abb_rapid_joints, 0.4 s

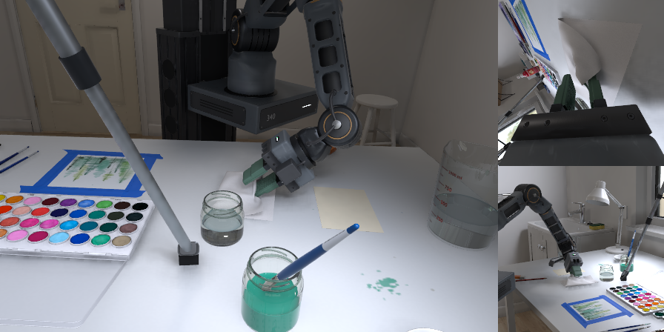R joints 29 54 94 -50 67 53, 368 -327 30, -60 -47 -64, 45 45 -77, 24. Torso joints 435. Camera 759 -800 358, -59 68 -43, 74 67 5
MoveAbsJ [29.4,53.8,93.8,-50.3,67.5,53.2], vmax, fine, tool0;
g_MoveTo 23.8;
Set_torso [434.7];

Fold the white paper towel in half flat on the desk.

MoveAbsJ [29.9,54.7,92.1,-49.2,68.6,46.3], vmax, fine, tool0;
